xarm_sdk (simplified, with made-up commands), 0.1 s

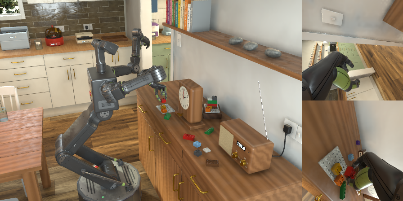R 425 -117 81, 6 -59 -80, 98 17 -5, 15, tips 16 25 124, 16 67 125, 7 45 63, -10 43 56, -22 41 51. L 482 541 303, -8 61 -79, -99 -12 1, 26, tips 15 -18 124, 15 -75 126, 7 -43 74, -10 -40 66, -22 -39 59. Base. Camera -191 -1800 888, 27 87 -41, 95 -31 -2
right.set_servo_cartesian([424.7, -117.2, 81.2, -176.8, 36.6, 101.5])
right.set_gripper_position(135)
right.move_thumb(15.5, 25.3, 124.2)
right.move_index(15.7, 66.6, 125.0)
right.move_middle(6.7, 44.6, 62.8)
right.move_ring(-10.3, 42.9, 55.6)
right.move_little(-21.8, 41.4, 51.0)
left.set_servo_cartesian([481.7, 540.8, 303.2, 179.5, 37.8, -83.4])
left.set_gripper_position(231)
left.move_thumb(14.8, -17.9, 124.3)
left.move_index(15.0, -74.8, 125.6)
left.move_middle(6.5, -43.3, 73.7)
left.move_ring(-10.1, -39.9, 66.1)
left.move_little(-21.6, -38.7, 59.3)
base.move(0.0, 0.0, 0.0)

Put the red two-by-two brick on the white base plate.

right.set_servo_cartesian([425.4, -84.0, 68.5, -178.9, 37.6, 95.8])
right.set_gripper_position(3)
right.move_thumb(17.0, 39.3, 120.8)
right.move_index(17.3, 53.0, 121.6)
right.move_middle(6.8, 44.6, 62.7)
right.move_ring(-10.6, 43.2, 55.3)
right.move_little(-21.2, 40.8, 51.1)
left.set_servo_cartesian([480.8, 541.2, 303.5, 179.5, 37.8, -83.4])
left.set_gripper_position(227)
left.move_thumb(14.7, -18.1, 124.3)
left.move_index(14.9, -75.0, 125.6)
left.move_middle(6.5, -43.2, 73.8)
left.move_ring(-10.1, -39.9, 66.2)
left.move_little(-21.3, -38.6, 59.2)
